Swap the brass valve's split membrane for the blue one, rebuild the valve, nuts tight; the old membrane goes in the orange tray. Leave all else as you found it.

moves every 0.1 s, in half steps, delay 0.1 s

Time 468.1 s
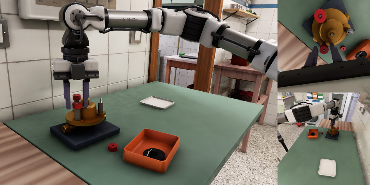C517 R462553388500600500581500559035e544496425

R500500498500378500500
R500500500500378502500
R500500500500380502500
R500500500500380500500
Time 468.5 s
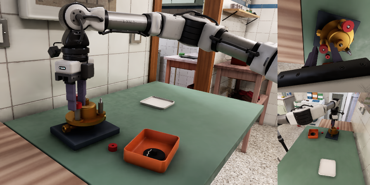C517 R462553388500600500511500599035e544500426

R500498498500380500500
R500500500500380500500
R500500502500380502500
R500500500500380500500
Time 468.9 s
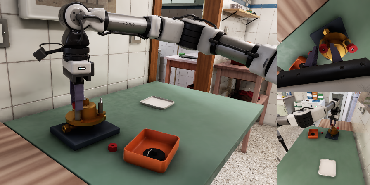C517 R462553388500600500434500575035e543503426

R500500498500380500500
R500500498500380500500
R500498500500380500500
R500500502500380500500
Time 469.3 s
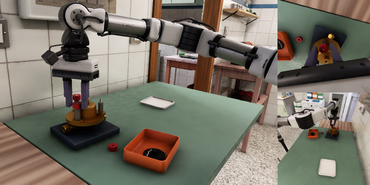C517 R462553388500600500400500501035e543505426

R500500500500380500500
R500500500500380500500
R500498500500380500500
R500500500500380500500
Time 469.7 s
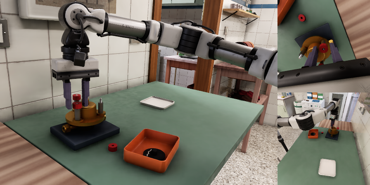C517 R462553388500600500432500427035e542507426

R500500500500378500500
R500500500500382500500
R500500500500404500500
R500500500500430500465
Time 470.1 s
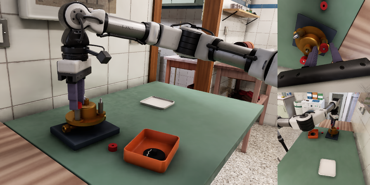C517 R462553388500600500503500400035e542509426

R500500500500458500500
R500500500500478500500
hold
hold
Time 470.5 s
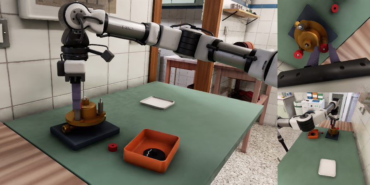C517 R462553387500600500523500403023e542509426

hold
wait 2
R500500500500546500500
R500500500500594500500e500500500
R500500502500618500500
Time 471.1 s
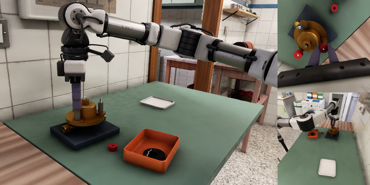C517 R462553387500600500504500400023e542509426

R500500502500620500500
R500500502500620500500
R500500500500620500500
R500500500500620500500
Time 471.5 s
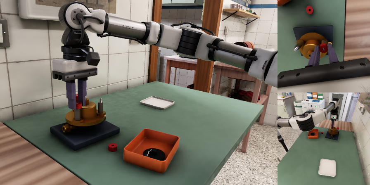C517 R462553388500600500429500430023e543507427

R500500500500622500500
R500500500500622498500
R500500500500620498500
R498500500500620500500
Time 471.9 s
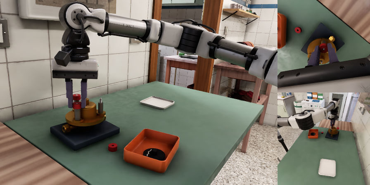C517 R462553388500600500400500506023e543505426

R498500502500620500500
R498500502500620498500
R498500502500620498500
R498500502500622500500
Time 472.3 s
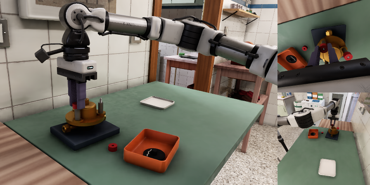C517 R462553387500600500437500577023e543502426

R498500502500622500500
R498500502500620500500e502492498
R498500502500620500500
R498500502500620500500
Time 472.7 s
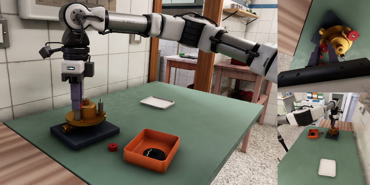C517 R462553387500600500515500599023e544500425

R498500502500622500500
R498500502500622500500
R498500502500620500500
R498500504500620500500
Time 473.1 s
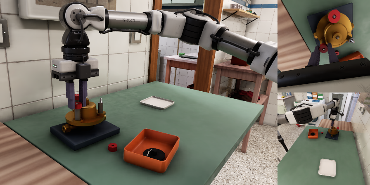C517 R462553387500600500584500555023e544496424

R498500504500620500500
R498500504500622500500
R498500504500618500500
R500498504500600500500
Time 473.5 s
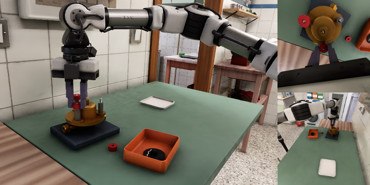C517 R462553387500600500597500475023e545492423

R500498504500576500512
R500498504500544500500
hold
hold
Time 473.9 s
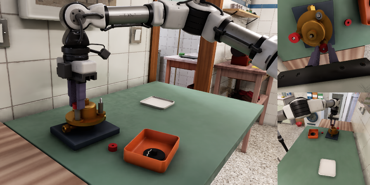C517 R462553387500600500576501435023e545489422

hold
hold
R500502498498492500500
R500502498500454500500
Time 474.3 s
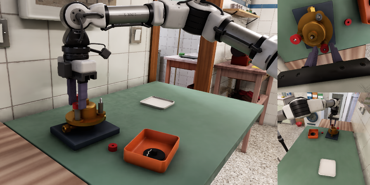C517 R462553388500600500576500435035e546490422

R500500500500410500500
R500500500500384500500
R500500500500380500500
R500500500500380500500
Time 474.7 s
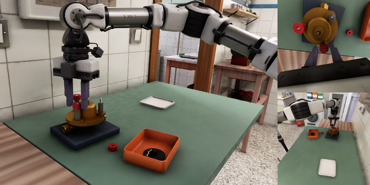C517 R462553388500600500600500491035e545493424

R500500500500380500500
R500500500500380500500
R500500500500380502500
R500500500500380502500
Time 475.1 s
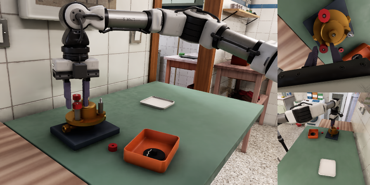C517 R462553388500600500574500567035e544498425

R500500500500380500500
R500502498500380500500
R498502498500380500500
R500500500500380502500
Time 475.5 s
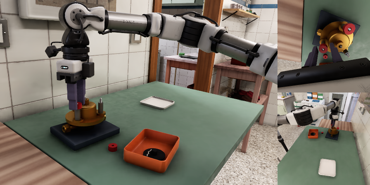C517 R462553388500600500500500600035e544501426

R500500500500380502500
R500500500500380500500
R500500500500380500500
R500500500500380500500
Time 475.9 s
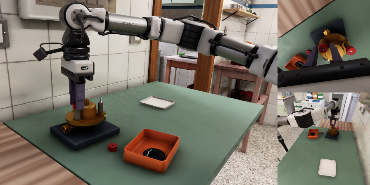C517 R462553388500600500426500567035e543504426

R500500500500380502500
R500500500500378500500
R500500500500378500500
R500500500500380500500
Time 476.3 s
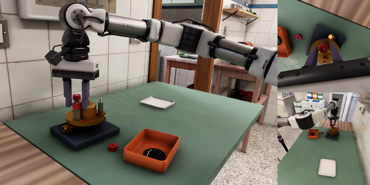C517 R462553388500600500401500490035e543506426

R500500500500380500500
R500500500500380500500
R500500500500380500500
R500500500500380502500
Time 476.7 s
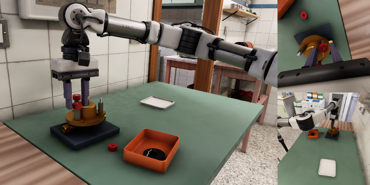C517 R462553388500600500440500420035e542508426

R500500500500384502500
R500500500500404500500
R500500500500430500465
R500500498500458500500
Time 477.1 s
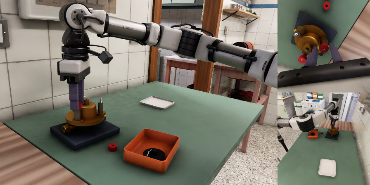C517 R462553388500600500509500400035e542510427

R500500500500478500500
hold
hold
hold
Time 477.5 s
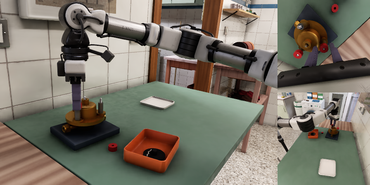C517 R462553388500600500524500403035e542510427

hold
hold
hold
hold
R500500502500546500500
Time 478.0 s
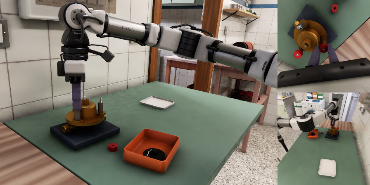C517 R462553387500600500523500403023e542510426

R500500502500592500500
R500500502500618500500
R500500500500622498500
R500500500500622498500e498496498
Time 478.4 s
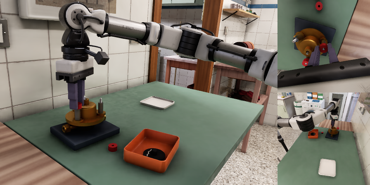C517 R462553388500600500454500411023e543508427

R500500500500620498500
R500500500500620498500
R500500500500620498500
R500500500500620498500
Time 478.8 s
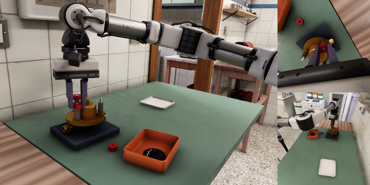C517 R462553388500600500403500474023e543507427

R500500500500620498500
R500500500500622498500
R498500500500622498500
R498500500500620498500
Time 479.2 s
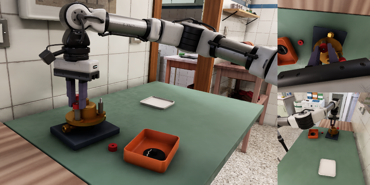C517 R462553388500600500416500554023e543504426

R498500500500620498500
R498500500500620500500
R498500502500620500500
R498500502500620500500
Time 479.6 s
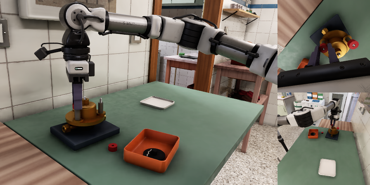C517 R462553387500600500483500599023e544501426

R498500502500622500500e500492498
R498500502500622500500
R498500502500620500500
R498500502500620500500
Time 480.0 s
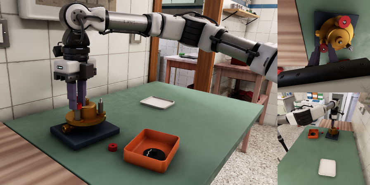C517 R462553387500600500562500578023e544499425

R498500502498622500500
R498500504498622500500
R498500504500620500500
R498500504500620498500
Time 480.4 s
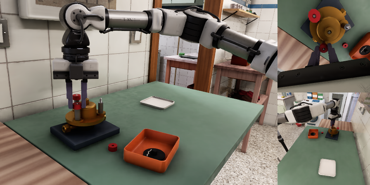C517 R462553387500600500600500507023e545495424

R498500504500618498500
R500500504500600498500
R500500504500576500512
R500500504500544498500
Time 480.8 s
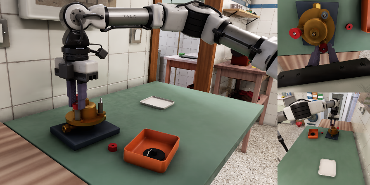C517 R462553387499600500581500441023e545491423

R500500504500518498500
hold
hold
hold
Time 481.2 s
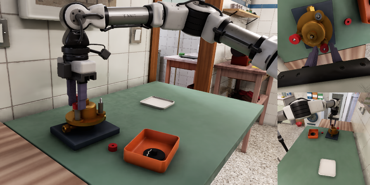C517 R462553388500600500576500435035e545491423

R500500498500492500500
R500500500500454500500
R500500500500410500500
R500500500500384500500
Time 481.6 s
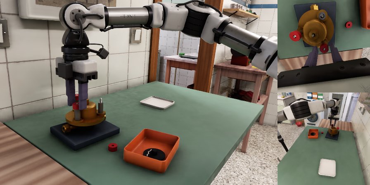C517 R462553388500600500592500460035e545492423

R500500500500380502500
R500500500500380502500
R500500500500380500500
R500500500500380500500
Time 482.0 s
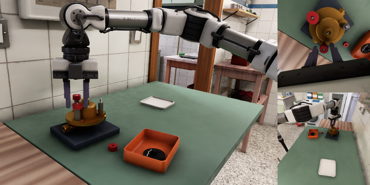C517 R462553388500600500591500541035e544496425

R500500498500380500500
R500500500500380502500
R500500498500380502500
R500502500500380500500
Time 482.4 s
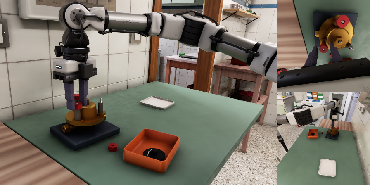C517 R462553388500600500531500595035e544500426

R500500500500380500500
R500500500500380500500
R500500500500380502500
R500500500500378502500
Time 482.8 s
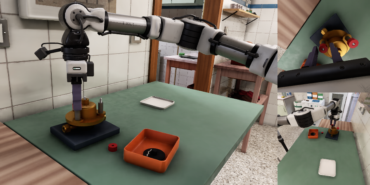C517 R462553388500600500450500587035e543503426

R500502500500378500500
R500500500500380500500
R500500498500380500500
R500500500500380500500
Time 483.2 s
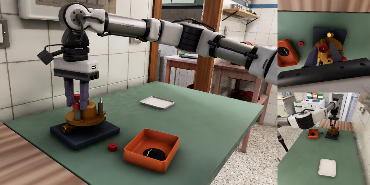C517 R462553388500600500402500521035e543505426

R500500500500380500500
R500500500500380500500
R500500500500380500500
R500500500500380500500
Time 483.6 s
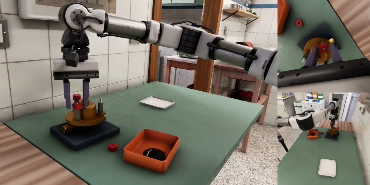C517 R462553388500600500419500442035e542507426

R500500500500380500500
R500500500500380502500
R500500500500384500500
R500500500500404500500
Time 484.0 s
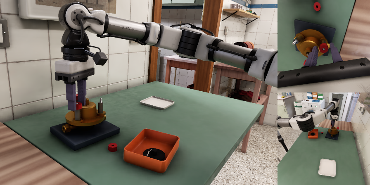C517 R462553388500600500487500401035e542509427

R500500500500430500465
R500500500500458500500
R500500500500478500500
hold
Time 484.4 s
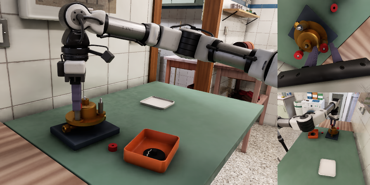C517 R462553388500600500523500403035e542510427

hold
hold
hold
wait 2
R500500502500534500500
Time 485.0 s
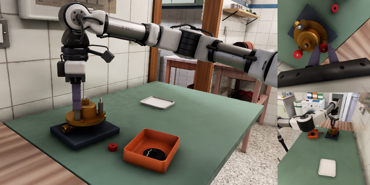C517 R462553387500600500523500403023e542510427

R500500502500570500500
R500500502500600500500e500500500
R500500500500612500500
R500500500500620500500
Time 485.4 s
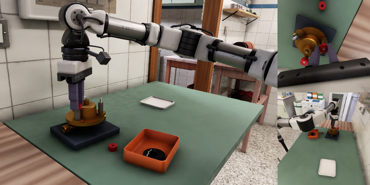C517 R462553388500600500464500407023e542509427

R500500500500620500500
R500500500500620498500
R500500500500620498500
R500500500500620500500
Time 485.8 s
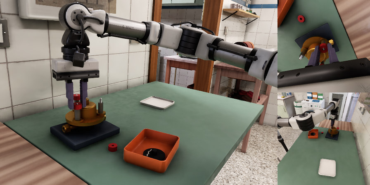C517 R462553388500600500407500464023e543507426

R500500500500620500500
R500500500500620500500
R498500500500622500500
R498500500500622498500
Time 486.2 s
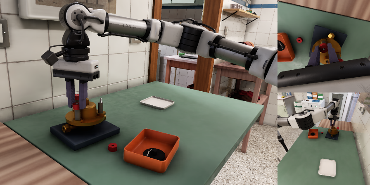C517 R462553388500600500411500545023e543505426

R498500502500620500500
R498500502500620500500
R498500502500616500500
R498500502500594500500
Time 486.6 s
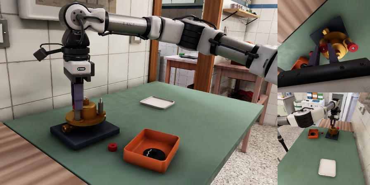C517 R462553387500600500472500596023e544502426

R498500502500566500500e500500500
R498500502500536500500
hold
hold
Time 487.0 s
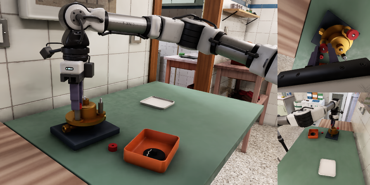C517 R462553387500600500500500600023e543502426

hold
R500500502500504500513
hold
hold
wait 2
